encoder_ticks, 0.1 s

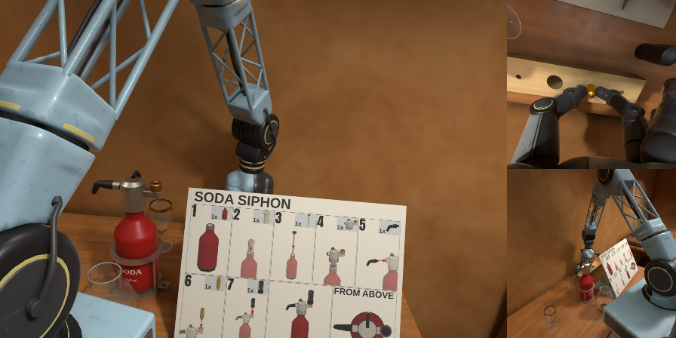R joints 6 39 -5 112 9 30 -129, 661 -100 62, 0 2 -100, -37 93 2, 13, tips 0 -20 175, 30 123 159, 0 16 178, -30 123 158. Torso joints 522. Camera -153 -309 632, 88 22 -43, 27 -96 7
2118,2496,1992,3319,2152,2385,575,13,0,-20,175,30,123,159,0,16,178,-30,123,158,522

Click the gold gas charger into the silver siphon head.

2118,2495,1992,3319,2151,2386,575,0,0,0,167,30,115,165,0,-12,163,-30,115,164,522
